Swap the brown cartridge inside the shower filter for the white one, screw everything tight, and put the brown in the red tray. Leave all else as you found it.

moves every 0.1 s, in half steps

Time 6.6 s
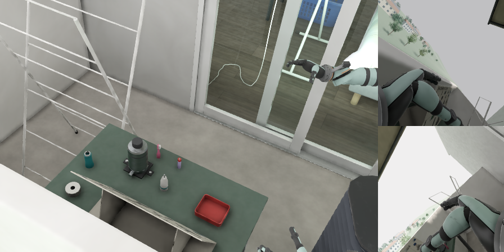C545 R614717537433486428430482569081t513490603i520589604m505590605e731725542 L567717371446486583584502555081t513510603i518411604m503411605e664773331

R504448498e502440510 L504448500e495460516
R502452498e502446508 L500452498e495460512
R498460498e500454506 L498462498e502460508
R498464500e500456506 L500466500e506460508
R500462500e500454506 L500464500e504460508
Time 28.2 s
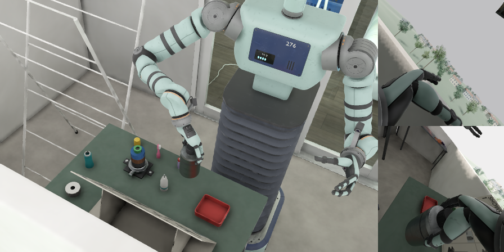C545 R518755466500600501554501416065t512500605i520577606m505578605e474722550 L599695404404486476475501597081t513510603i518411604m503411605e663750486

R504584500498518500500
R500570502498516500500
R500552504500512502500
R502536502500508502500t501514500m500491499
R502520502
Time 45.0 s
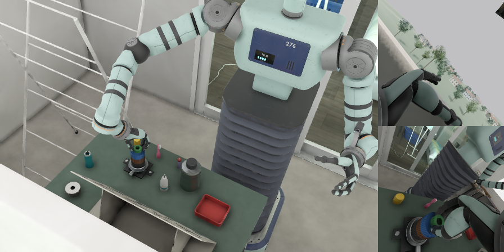C545 R471768483500600500594500533020t512522604i520554605m506556606e467705539 L599694404404486476475501597081t513510603i518411604m503411605e663750486

hold
hold
R500500498t500511497i499494498m500492497
R500500496500502500500t500503499i500498499m500498499
R500500496500508500500t500499500i500501500m500501500
R500500496500518502500t500498500i500501500m500501500
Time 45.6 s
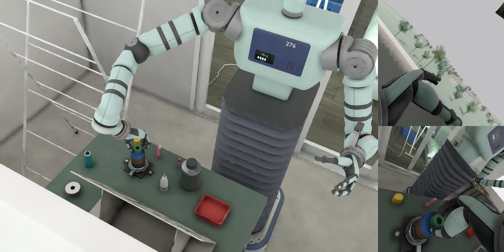C545 R471768483500600500596500529023t512521604i521556605m506558606e467706539 L599694404404486476475501597081t513510603i518411604m503411605e663750486

R502500498500542502500t500498500i499501500m500501500
R502500500498566500500t500497500i499501500m500501500
R500500502498586500500t500494500i499506500m500507499
R500500502500598500500i500507500m500506499
R502500502498604498500
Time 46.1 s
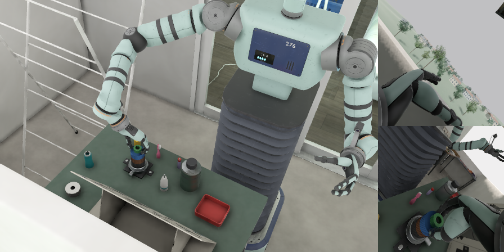C545 R470769483499600501590501456035t512516604i520563605m506564605e464705555 L599694404404486476475501597081t513510603i518411604m503411605e663750486

R502500502498606500500i500502500
R500500500498606500500t501499500e493462570
R500500500498606500500
R504500502498598500500
R508500500496586498500e508512534
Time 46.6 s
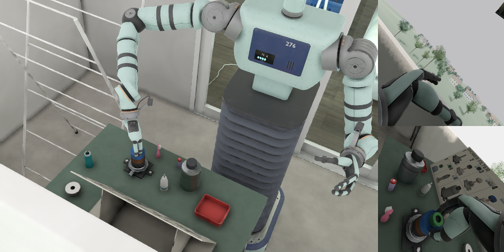C545 R470768483499600502515502401037t513515604i520564605m506565605e463696571 L599694404404486476475501597081t513510603i518411604m503411605e663750486

R508500498496588498500e528572537
R502500500498598500500m500499500e537592526
R496498500498606502500
R498498498498608504500
R500500498500608504500
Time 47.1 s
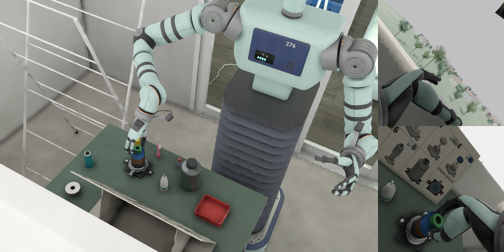C545 R471769483501600500428501430037t513515604i520564605m506564605e472717574 L599694405404486476475501597081t513510603i518411604m503411605e663750486

R500500498500608504500
R500498500500602504500
R502498500500592502500
R502502500502566502500
R502502500502530502500
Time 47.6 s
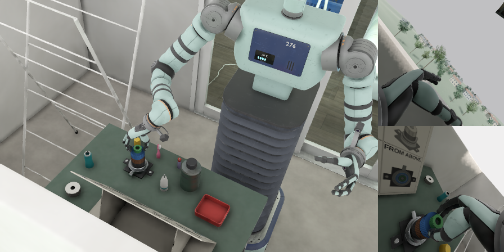C545 R471768483501600499400501501037t513515604i520564605m506564605e490740557 L599695404404486476475501597081t513510603i518411604m503411605e663750486

R502500500502508502500
hold
R500502502
hold
Rt500502500i500497500m500497500
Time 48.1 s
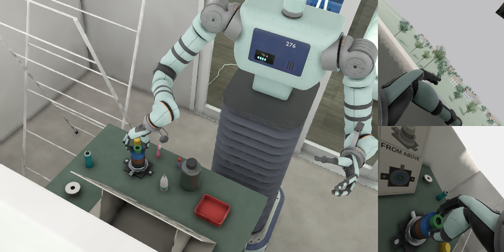C545 R471768483500600500400500502037t513515604i520564605m506564605e491741555 L599694404404486476475501597081t513510603i518411604m503411605e663750486

Rt500504500i500495500m500495500
R500500502t500504500i500495500m500495500
Rt500504500i500495500m500495500
R500500502500498500500t500503500i500495500m500495500
Rt500503500i500495500m500495500
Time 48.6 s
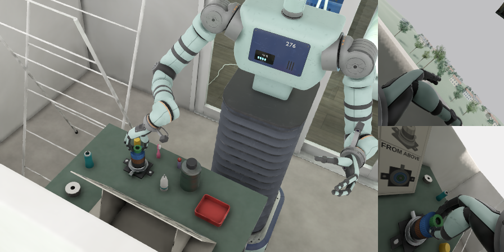C545 R471768483500600500400500501025t513519604i520557605m506556605e491741556 L599694404404486476475501597081t513510603i518411604m503411605e663750486

R500500500500496500500t500501500i500495500m500495500
R500500500500492500500t500502500i500498500m500499500
R502500500500486500500t500508498i500496498m499497498
R502500502498466500500t501515497i499494498m499494497
R500500502498442500500t501516496i499493498m499493497
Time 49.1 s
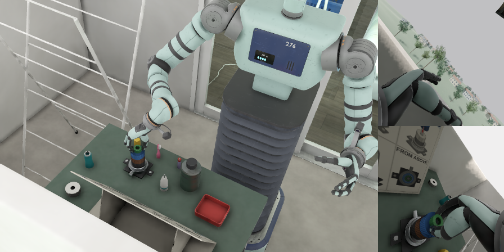C545 R471768483500600500402500481021t514521604i520554605m505554605e486737560 L599695404404486476475501597081t513510603i518411604m503411605e663750486

R500500502500420500500t501516496i499492498m500492497
R500500502500402500500e429404567
R500500502500392498500t500515496
R500502502500392498500
R502502502500392498500
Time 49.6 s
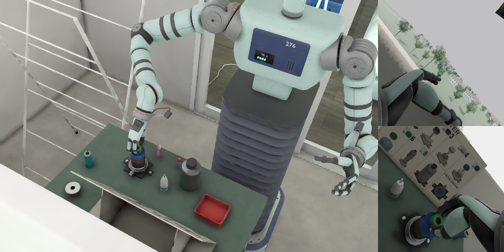C545 R471768483499600501460501409020t514522604i520554605m505555605e469713575 L599694405404486476475501597081t513510603i518411604m503411605e663750486

R502502504500394498500
R500502504498402498500
R496502504498412498500
R496502502500412498500
R496500502500400498500
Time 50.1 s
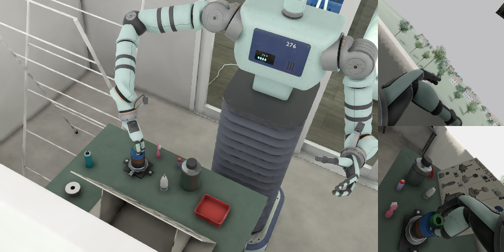C545 R471768483499600501548501412020t514523604i521555606m505555605e463698570 L599695404404486475475501597081t513510603i518411604m503411605e663750486

R498500502500394498500t499513496i498490497m500491497
R500502500500392498500
R500502500500392500500
R500502502500392500500
R498500502502398500500
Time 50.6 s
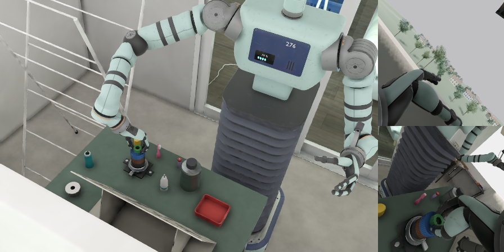C545 R471768483500600499600500495020t513522604i521555605m505555605e465706550 L599694404404486475475501597081t513510603i518411604m503411605e663750486

R498500500502408502500
R498500500500434502500
R498500500502470500500
hold
R498502500500498502500
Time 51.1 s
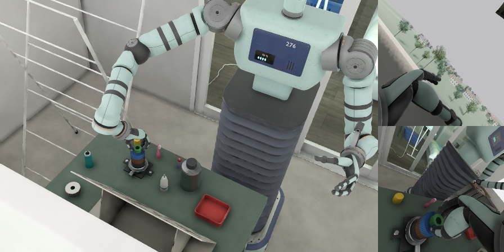C545 R471768483501600500594500533020t513523604i521555605m505556605e467706539 L599694404404486476475501597081t513510603i518411604m503411605e663750486

hold
hold
R500502500500500500500
hold
hold
hold
R500500500
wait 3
R500502500500502500500t500509498i498493498m500493498
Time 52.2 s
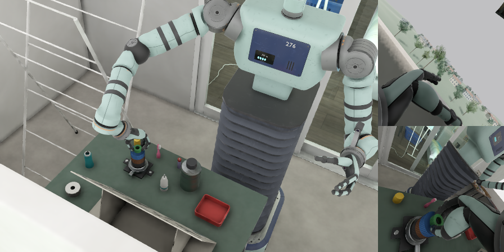C545 R471768483500600500594500533020t513522604i521555605m505555605e467706539 L599694404404486476475501597081t513510603i518411604m503411605e663750486

R498502500500504500500t500503499i499498499m500498499
R498500500500508502500t500499500i500501500m500501500
R498500500500518502500t500499500i500501500m500501500
R500502500500542500500t500498500i500501500m500501500
R500502502500566500500t500497500i500502500m500502500
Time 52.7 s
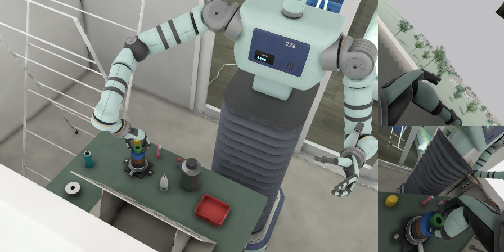C545 R471768483500600500600501509025t513520604i521558606m505558606e466706543 L599695404404486476475501597081t513510603i518411604m503411605e663750486

R500500502500586500500t500494500i500507499m500507499
R500500502500598500500i499508499m500508499
R500500502498604500500i499505500m500505500
R500500502498606500500m500501500
R502500502498608500500e493464572
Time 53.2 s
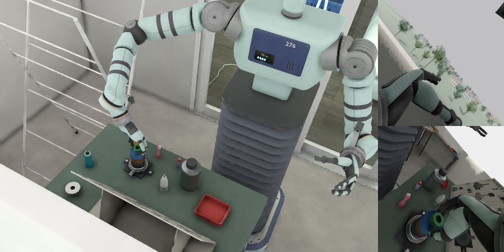C545 R470769483499600502565502424037t513515604i520565605m505565605e464704564 L599694405404486476475501597081t513510603i518411604m503411605e663750486

R502502502498606500500t500499501i500499500
R502500500496596500500
R506498500496586498500e508508534
R508500498496588498500e528568537
R502500500498598502500e539594524
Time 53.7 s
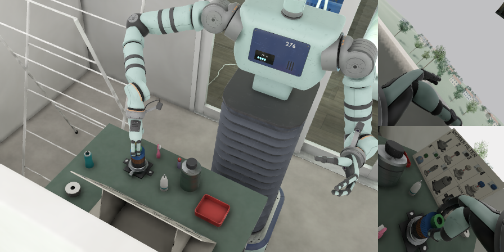C545 R471769483501600501481501402038t513514605i520564605m505564605e466703575 L599694404404486476475501597081t513510603i518411604m503411605e663750486

R498498500498606502500
R498498498498610502500
R498500498500610504500
R500500500500608504500
R500500500500600504500
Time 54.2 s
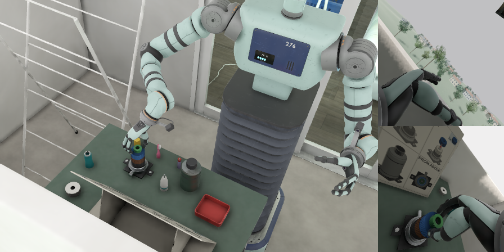C545 R470768483501600499407501464038t513514605i520564605m505564605e478728567 L599694404404486476475501597081t513510603i518411604m503411605e663750486

R502500500502590502500
R502500500502566502500
R502502500502532504500
hold
hold
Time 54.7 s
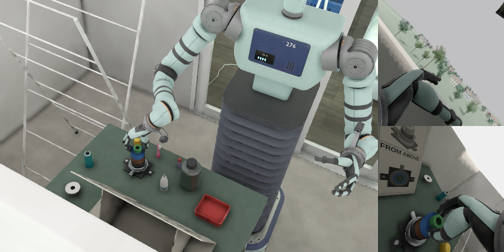C545 R470768483500600500400500503038t513514605i520564605m505564605e492742555 L599694404404486476475501597081t513510603i518411604m503411605e663750486

R502500502t500503500i500497500m500497500
R502500502500498500500t500505500i500495500m500495500
Rt500506500
Rt500505500i500495500m500495500
R500500502500498500500t500505500i500495500m500495500
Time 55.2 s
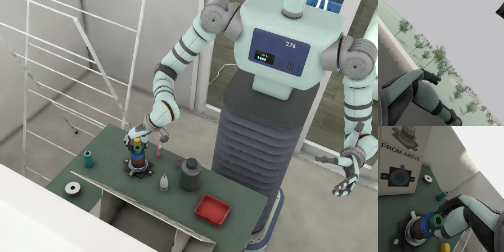C545 R471768483500600500400500501026t513520605i520558605m505559605e492741556 L599694404404486476475501597081t513510603i518411604m503411605e663750486

R500500502500496500500t500501499i500495500m500495500
R500500500500494500500i500495500m500495500
R500500500500486500500t500504499i500499500m500499500
R500500502500464500500t500511498i499497499m500497499e452462534
R502500502500442500500t501518496i499495498m500495497
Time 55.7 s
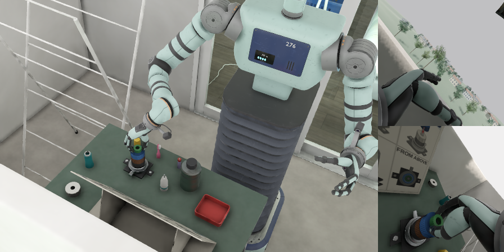C545 R471768483499600500402499480022t514521604i520556605m505556605e487737560 L599694404404486476475501597081t513510603i518411604m503411605e663750486

R500500502500420498500t501519495i499493498m500493497
R498500502500402498500i499492498
R498500502498394498500t500517495
R500500502498392498500
R500500504500390498500
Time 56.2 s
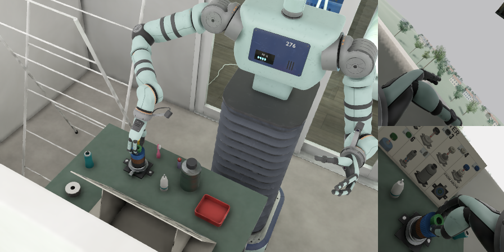C545 R471768483500600501460501409021t514523604i520556605m506556605e470714575 L599694405404486476475501597081t513510603i518411604m503411605e663750486

R500500502500392498500
R498500502498402498500e467416478
R496500502498410498500t501515496m499491497
R494500502500408500500
R496500500500398500500
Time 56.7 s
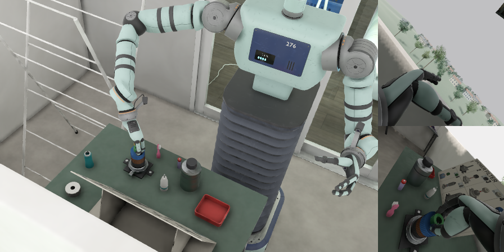C545 R471768483499600501549502413021t515523604i520557606m505556605e463698570 L599695404404486476475501597081t513510603i518411604m503411605e663750486

R498500500498392498500t499515496i499490497m500491497
R500500500500392496500
R500500500500392498500
R500500500500392500500
R500498498502398502500
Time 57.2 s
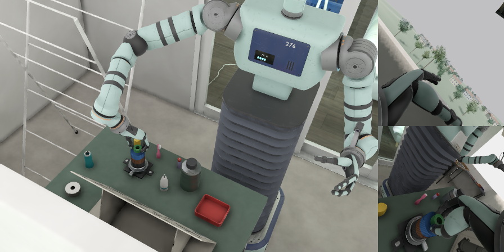C545 R471768483500600499600500497020t514523604i521556605m505557605e465706550 L599695404404486475475501597081t513510603i518411604m503411605e663750486

R500498498502410502500
R500500500500438500500
R500500500500474500500t498515495
R502498500502494502500
hold
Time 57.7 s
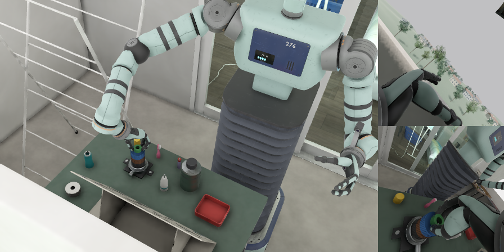C545 R471768483500600500594500533020t513523604i521555605m505557605e467706539 L599694404404486476475501597081t513510603i518411604m503411605e663750486

Rt499514496i498492498
Rt500507498i499496499m500496498
R500500500500502500500t501500500i501500500m500500501
R500500500500506500500t500499500i500501500m500501500
R502500500500514500500t500498500i500501500m500502500
R502500500500532500500t500498500i499502500m500502499
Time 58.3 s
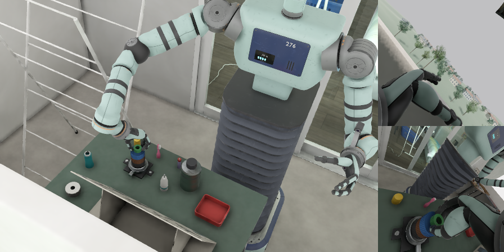C545 R471768483500600500596500528024t514521605i521557606m505558606e467706540 L599695404404486476475501597081t513510603i518411604m503411605e663750486

R500500502498554500500t500497500i500503500m500503500
R500500502498576500500t499494500i500507500m500505500
R502500504500594500500
R500502504500604500500i499504500e488484590
R500500502498606500500i499501500
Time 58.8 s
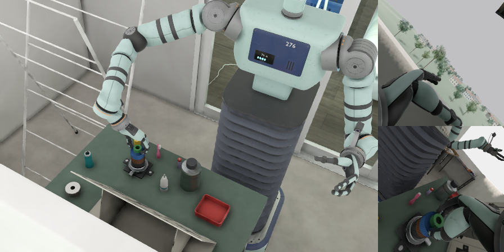C545 R470768483499600501589501454036t513515605i521564606m505564605e464704558 L599694404404486476475501597081t513510603i518411604m503411605e663750486

R500500502498606500500
R500502502498606500500
R502502502498600500500
R506500502496590500500e503488532
R508500500496584500500e518544537
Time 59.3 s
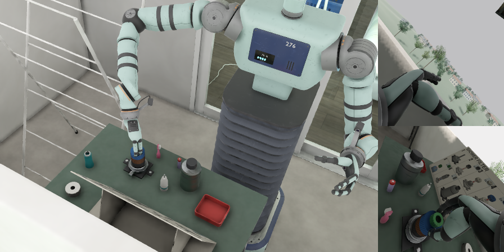C545 R470768483500600502513502401037t513515605i520564606m505564605e463697572 L599694404404486476475501597081t513510603i518411604m503411605e663750486

R504500500498592500500e533584530
R498500500498604502500
R498498500498608504500
R500500500500608504500
R500500498500608504500
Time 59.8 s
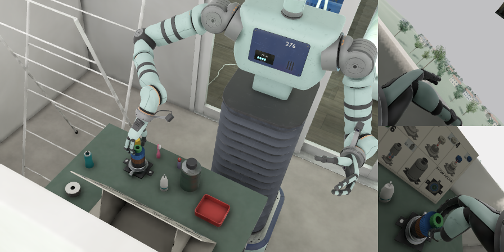C545 R471768483501600500426501432037t513515605i520564606m505564605e473720572 L599694405404486476475501597081t513510603i518411604m503411605e663750486

R500500498500604504500
R500500500502594502500
R502500500502576502500
R504502502504544504500
hold
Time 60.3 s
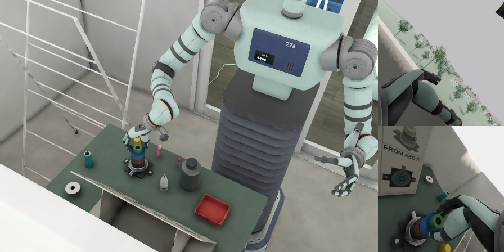C545 R471768483501600499400501501037t513514605i520564606m505564605e491741556 L599695404404486476475501597081t513510603i518411604m503411605e663750486

hold
R500500502500500500500t500501500i500499500m500499500
R500500500t500506500i500494500m500495500
hold
R500500500500498502500t500505500i500494500m500495500e492494502
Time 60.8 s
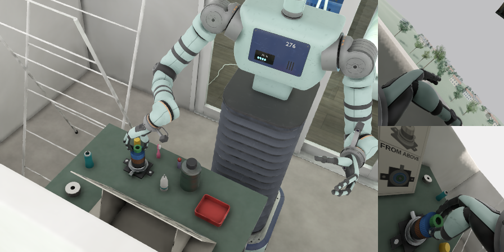C545 R471768483500600500400500502029t513518605i520560606m505560605e491741555 L599694404404486476475501597081t513510603i518411604m503411605e663750486

Rt500504500i500494500m500495500e490492504
R500500502500498500500t500499500i500494500m500495500
R500500502500496498500i500494500m500495500
R500500500500492500500i500499500m500494500
R502500500500486500500t500506499i500497499m500498499
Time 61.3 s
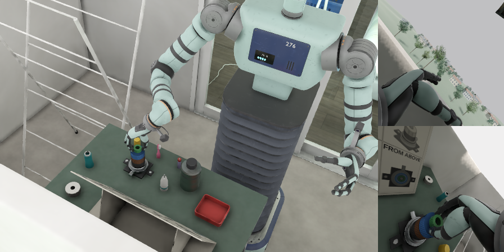C545 R470768483500600500400500498024t513518605i520554606m505554606e489739556 L599695404404486476475501597081t513510603i518411604m503411605e663750486

R502500502500466500500t501512498i499494498m500496498
R502500502500442500500t501514497i499493498m500495497
R500500502500420498500i499492498
R500500502500402498500t500514496i499492497m500494497
R500500502498394498500t500515496i498491497m500493497
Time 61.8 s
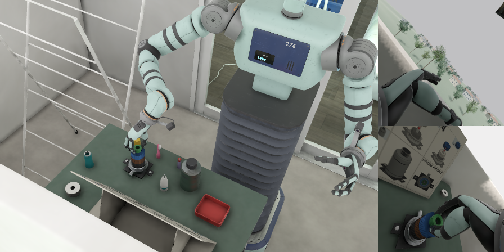C545 R471768483500600501419500441020t514521604i521554606m505554605e474723570 L599694404404486476475501597081t513510603i518411604m503411605e663750486

R500500502498392498500t500516496
R502500502500392498500
R502500504500392498500e460400498
R500500504498400498500
R496500504498410498500
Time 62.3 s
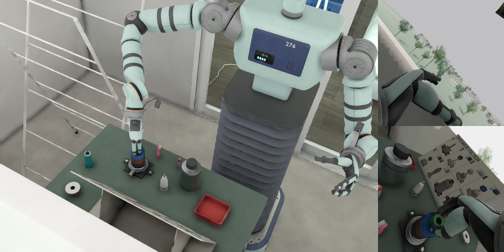C545 R471768483500600501508501400020t512522604i520554606m505555605e464698573 L599695404404486475475501597081t513510603i518411604m503411605e663750486

R494500502500408500500
R496500502500400500500
R498500502500394498500t499513496i499488497m500491497
R500500500500392498500
R500500500500392498500
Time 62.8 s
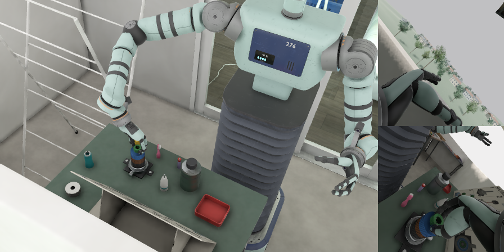C545 R471768483499600500586500449020t513523604i521555606m505555605e464704560 L599695404404486475475501597081t513510603i518411604m503411605e663750486

R500500502500392500500
R498500502500398500500
R498500500502410502500
R498498500502438502500
R498500500502474500500
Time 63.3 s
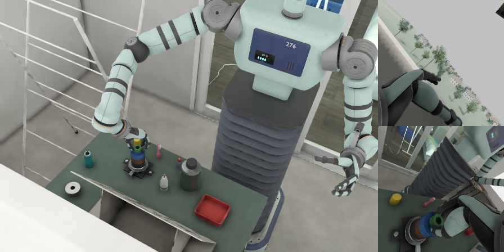C545 R471768483500600499595500531020t512522604i521554606m505555606e467706540 L599695404404486476475501597081t513510603i518411604m503411605e663750486

R498500500
R498500500500498502500t502514496m500491496
R498500500
R500500500500500500500
hold
hold
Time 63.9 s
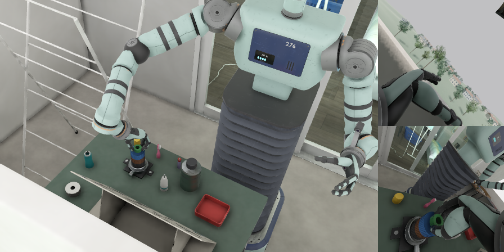C545 R471768483500600500594500534020t513522604i521554606m505555605e467706539 L599694404404486476475501597081t513510603i518411604m503411605e663750486

hold
hold
R500500500
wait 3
Rt502510498i498493498m500494498
R498500500500504502500t500502500i499498500m500499500
R498500500500510502500t500499500i500501500m500501500
R498500500500518500500t500499500i500501500m500501500
R498500502500540500500t500498500i500502500m500501500
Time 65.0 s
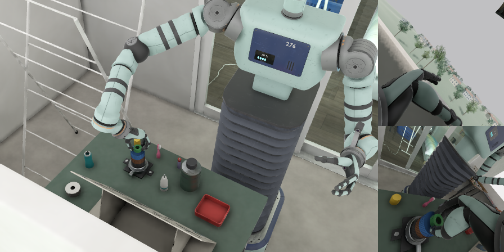C545 R471768483500600500598500522024t512521604i522557606m505558606e467706540 L599695404404486476475501597081t513510603i518411604m503411605e663750486

R500500502500566500500t500497500m500502500
R500500500500586500500t500493500i499508499m500506499
R500500502498598500500t500495500i499509499m500507499
R502502502498604500500i499506499m500505499
R502500502498606500500m500502500
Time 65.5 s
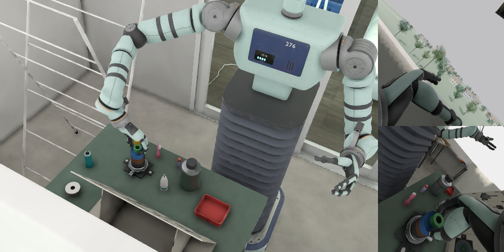C545 R470768483499600501579502439037t512515604i521565605m505565605e464704560 L599694404404486476475501597081t513510603i518411604m503411605e663750486

R500500502498606500500i499499500e493462572
R500502502498604500500m500499500
R504500500498598500500i500499500
R508498500496588498500e508510534
R508500500496588498500e528570539
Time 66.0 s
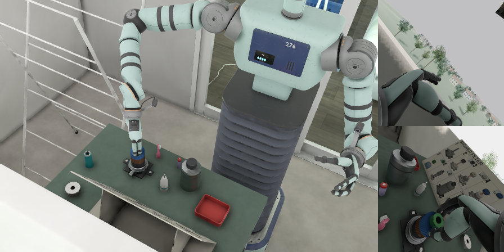C545 R471768483501600501499501400037t512515604i520564605m505564605e463698573 L599695404404486476475501597081t513510603i518411604m503411605e663750486

R502500500498598500500e537590524
R498498500498606504500
R498500498498608504500
R498500498500608502500
R500500500500608502500
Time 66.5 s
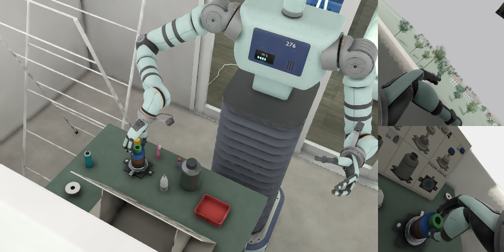C545 R470768483502600499415501447037t512515604i520564605m505564605e474722571 L599694404404486476475501597081t513510603i518411604m503411605e663750486

R502500500500600504500
R502500500502590504500
R502500500504564502500
R504500500504530502500
hold
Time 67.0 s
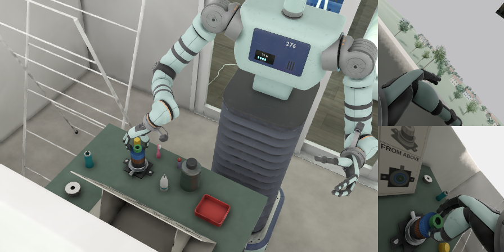C545 R471768483501600500400501502037t512515604i520564605m505564605e491740556 L599695404404486476475501597081t513510603i518411604m503411605e663750486

hold
hold
R500502500t500505500i500495500m500496500
hold
R500500500t500505500i500495500m500495500
